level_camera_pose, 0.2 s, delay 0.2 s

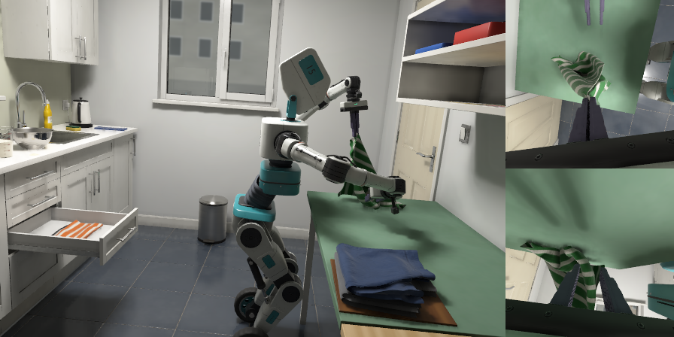R 575 469 1758, -6 45 89, -100 2 -8, 40. L 534 210 2025, 16 99 -7, -96 14 -23, 2. Base. Camera 1353, 1 20 98, 100 -7 0
R644617689494545589400502492040 L633553756516599493404514477002 B500500500

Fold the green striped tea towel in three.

R642620690490535593401500489040 L630548755516598494404514475004
